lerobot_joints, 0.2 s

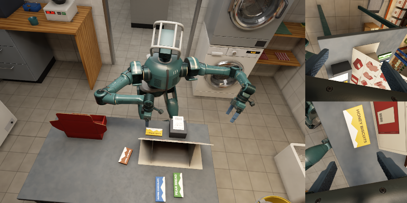R joints 96 49 -83 123 -80 97 1, 365 -170 135, -1 0 -100, 96 -29 -1, 84. L joints 95 76 -75 97 -71 83 -92, 477 354 219, 32 -41 -85, 82 -32 47, 110. Torso joints 284. Base. Camera 1079 -314 1194, -63 15 -76, 18 98 4
{"right_j1.pos": 95.7, "right_j2.pos": 49.2, "right_j3.pos": -83.3, "right_j4.pos": 122.6, "right_j5.pos": -80.4, "right_j6.pos": 97.4, "right_j7.pos": 1.3, "right_grip.pos": 77, "left_j1.pos": 95.4, "left_j2.pos": 76.2, "left_j3.pos": -74.8, "left_j4.pos": 97.1, "left_j5.pos": -70.5, "left_j6.pos": 82.5, "left_j7.pos": -91.9, "left_grip.pos": 100, "t1.pos": 283.5, "forward.pos": 0.0, "left.pos": 0.0, "turn_left.pos": 0.0}

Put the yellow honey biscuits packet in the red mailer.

{"right_j1.pos": 95.7, "right_j2.pos": 49.3, "right_j3.pos": -83.3, "right_j4.pos": 122.6, "right_j5.pos": -80.5, "right_j6.pos": 97.3, "right_j7.pos": 1.3, "right_grip.pos": 77, "left_j1.pos": 95.4, "left_j2.pos": 76.2, "left_j3.pos": -74.8, "left_j4.pos": 97.1, "left_j5.pos": -70.6, "left_j6.pos": 82.5, "left_j7.pos": -91.8, "left_grip.pos": 100, "t1.pos": 283.5, "forward.pos": 9.9, "left.pos": 21.7, "turn_left.pos": 0.6}
